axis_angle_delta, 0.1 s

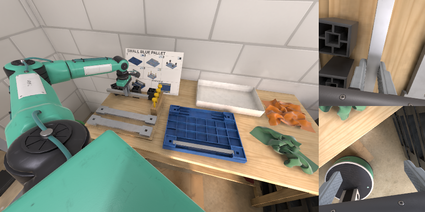R 549 -371 1045, 0 0 -100, 0 -100 0, 110. L 480 629 883, 0 0 -100, -91 -42 0, 20. Base. Head 39 46. Camera 110 52 1425, 54 44 -72, 63 -78 0

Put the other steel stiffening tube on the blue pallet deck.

right position: 0.0 0.0 0.0
left position: 0.8 -1.8 5.2; rotation: -0.34 0.90 -0.26 0.2; gripper: 0.0
